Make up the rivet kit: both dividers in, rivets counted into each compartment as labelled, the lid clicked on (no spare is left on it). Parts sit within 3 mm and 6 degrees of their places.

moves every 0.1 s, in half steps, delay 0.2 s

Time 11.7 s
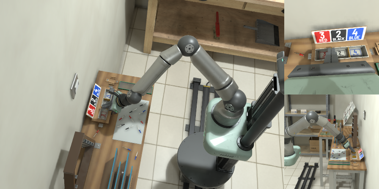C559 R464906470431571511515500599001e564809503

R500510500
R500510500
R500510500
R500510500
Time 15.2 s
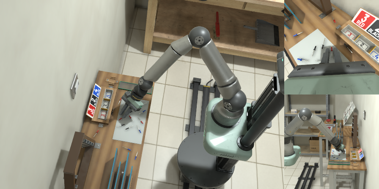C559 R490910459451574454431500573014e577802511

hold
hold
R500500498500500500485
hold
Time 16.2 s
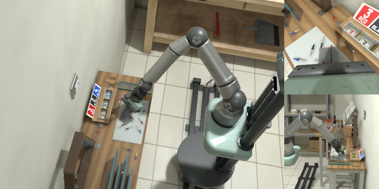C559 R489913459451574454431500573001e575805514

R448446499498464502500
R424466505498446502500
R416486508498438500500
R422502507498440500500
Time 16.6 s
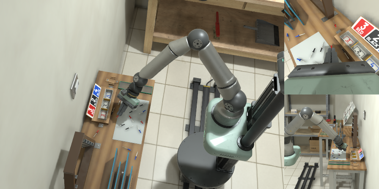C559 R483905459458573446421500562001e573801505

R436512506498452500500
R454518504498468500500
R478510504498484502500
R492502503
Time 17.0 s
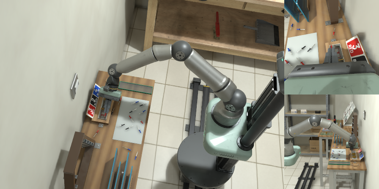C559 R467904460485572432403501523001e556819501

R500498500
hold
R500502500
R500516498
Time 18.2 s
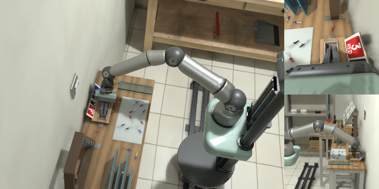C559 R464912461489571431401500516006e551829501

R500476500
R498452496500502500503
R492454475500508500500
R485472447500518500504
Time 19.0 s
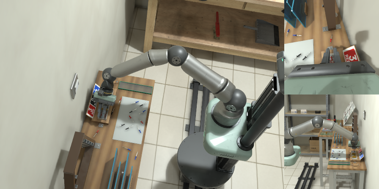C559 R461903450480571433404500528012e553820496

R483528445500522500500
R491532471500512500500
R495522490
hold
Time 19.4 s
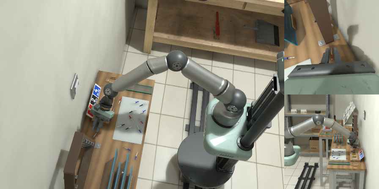C559 R456907433467572439412500548015e551819487

R500500500
hold
R500502500
R500512500
R502522500500502500500
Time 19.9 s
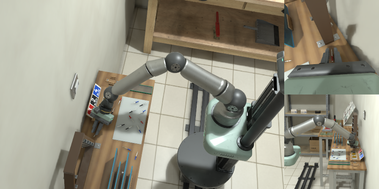C559 R455909432466572439413500549015e550820487

R502522500
R502514500
R500508500
hold
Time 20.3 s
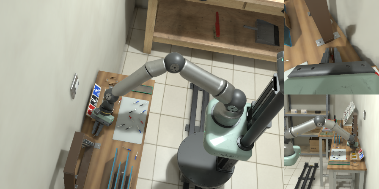C559 R455913432465571439413500550015e549822487

hold
R500500500500500500485
hold
hold
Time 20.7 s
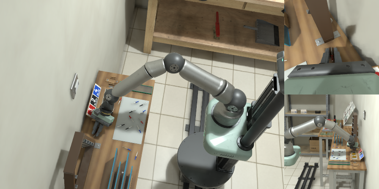C559 R455914432465571439413500550015e549823487

hold
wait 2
R501474506500498500500
R504450518500494500500
R515446549500482500500e518476516
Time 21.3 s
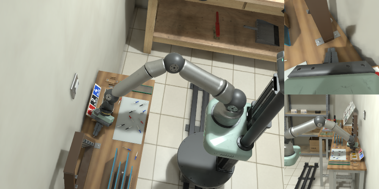C559 R455914432465571439413500550001e549823487

R521460578500470500500
R523478594500464500500
R525496594500462500500
R521514574500470500500
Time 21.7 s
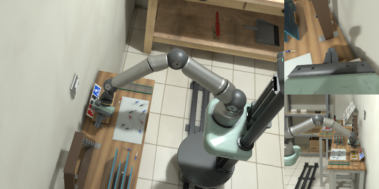C559 R458904442473572436408500538001e552818491

R515520551500480500500
R506512524500490500500
R501504508
hold
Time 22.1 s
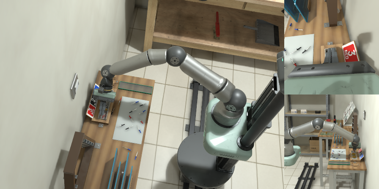C559 R463905458488572431401500517001e552825499

hold
R500512498
R500524498
R500524500
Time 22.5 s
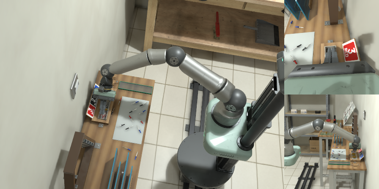C559 R463906459489571431401500516001e552826500

R500516500500500500510
R500508500500500500507
hold
hold
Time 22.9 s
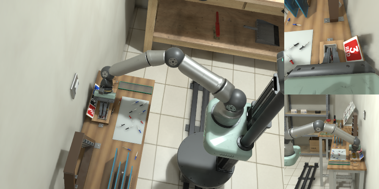C559 R463910459489571431401500516009e551829500

hold
hold
R500482500
R502466504500500500503
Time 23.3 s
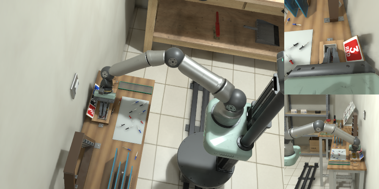C559 R463910459489571431401500516006e551829500

R520464520500504500500
R538474539502510500505
R553484557502516500500
R564494566502518498503
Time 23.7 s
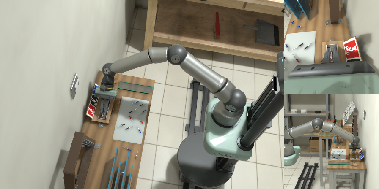C559 R466904462487572431402500518012e553824501

R567506570502516498500
R560514563502516500500
R542526546502512500500
R524530526
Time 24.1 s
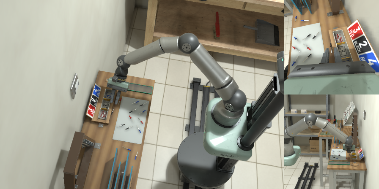C559 R479904477479573435405500531015e566812510

R511522511500502500500
hold
hold
hold
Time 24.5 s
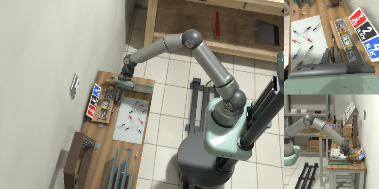C559 R484909482476573436406500535015e570811515

R500514502
R501526506
R500524504e490512499
R500514502e491506495
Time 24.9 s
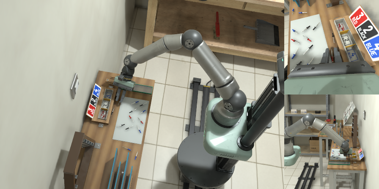C559 R484911482476573436406500535015e570812515

R500506498e496504498
Re498502500
hold
R500500500500500500485
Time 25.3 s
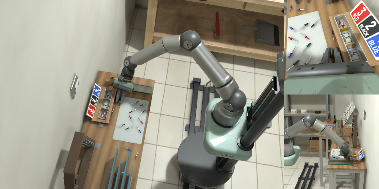C559 R484914483476573436406500535015e569814515

hold
hold
hold
hold
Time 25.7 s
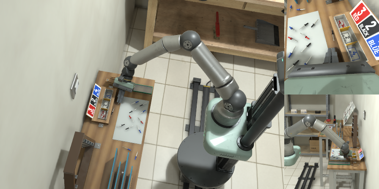C559 R484914483476573436406500535001e569813515

hold
R493474493500498500500
R484448481500496500500
R464448455500490500500
R444464433498484500500
R432484420496480500500
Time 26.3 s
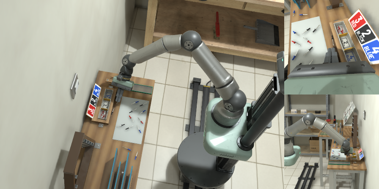C559 R482906480477573436406500533001e569811513

R437498421496480500500
R448512436498484500500
R466518457500490500500
R484512479
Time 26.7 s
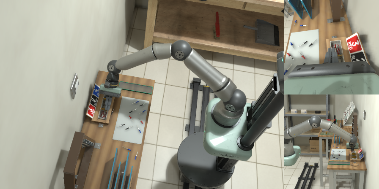C559 R468904463487572431402500519001e558819504

hold
R500500500498500502500
hold
hold
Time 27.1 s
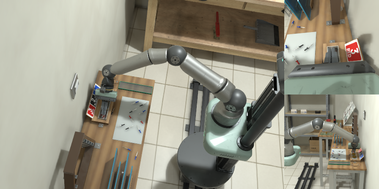C559 R465906459489572431401500516001e553824500

R498512502
R498522502
R500522502
R500512500500500500510
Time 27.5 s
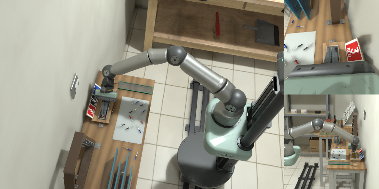C559 R465908459489571431401500516001e552825501

R500506500500500500507
hold
hold
hold
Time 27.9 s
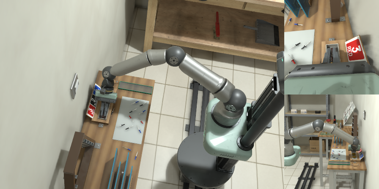C559 R465910459489571431401500515006e552827501

hold
R500484500
R504468502500502500503
R525466506502516500500
R549474512502534500503
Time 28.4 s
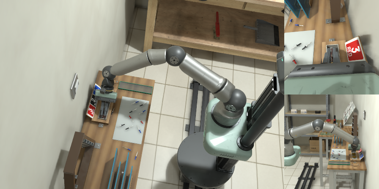C559 R465908459489571431401500516006e552826501

R572482520502546500500
R582492523504552498503
R589498524504556496500
R589504524502556498500
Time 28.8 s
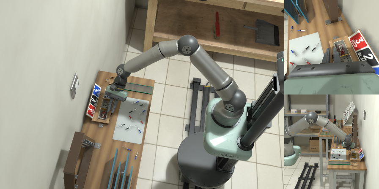C559 R477903462470572438409499542013e564810505

R589512526502554498500
R585520524504550496503
R566528518504538496500
R541530512502524498500
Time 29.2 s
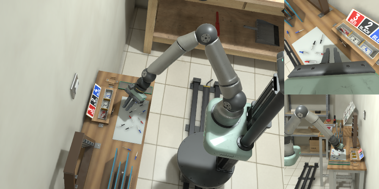C559 R496904468449574456435500576016e584796511

R519520506500512498500
hold
R500500498500500500500
hold
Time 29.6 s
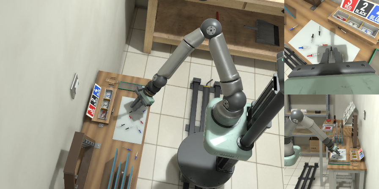C559 R504909470444575466448500586016e592802525

hold
R498514498e496522520
R498524498
R500524500
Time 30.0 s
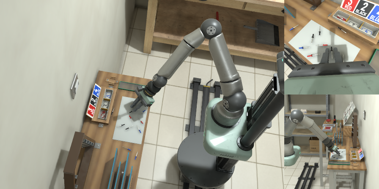C559 R504909470444575466448500586016e592802525

R500514500
R500508500
hold
hold
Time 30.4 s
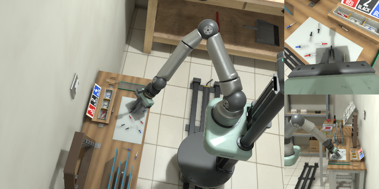C559 R504913470444575466448500586016e591809530

R500500500500500500484
hold
hold
hold
